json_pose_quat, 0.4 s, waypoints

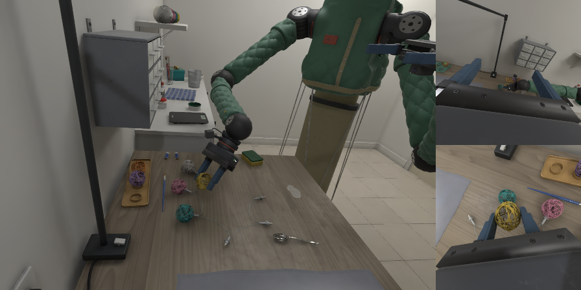R 991 -71 112, 64 -7 -76, -13 -99 -2, 49. L 803 266 540, 70 -71 -7, -71 -70 5, 110. Camera 1479 322 557, -72 -53 -44, -62 78 10
{"right": {"position": [0.991, -0.071, 0.112], "rotation": [0.014, 0.936, -0.063, 0.345], "gripper": 0.049}, "left": {"position": [0.803, 0.266, 0.540], "rotation": [0.281, 0.682, -0.267, 0.621], "gripper": 0.110}}

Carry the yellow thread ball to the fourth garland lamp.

{"right": {"position": [0.959, -0.026, 0.059], "rotation": [-0.065, 0.936, -0.028, 0.346], "gripper": 0.048}, "left": {"rotation": [0.280, 0.682, -0.267, 0.621]}}
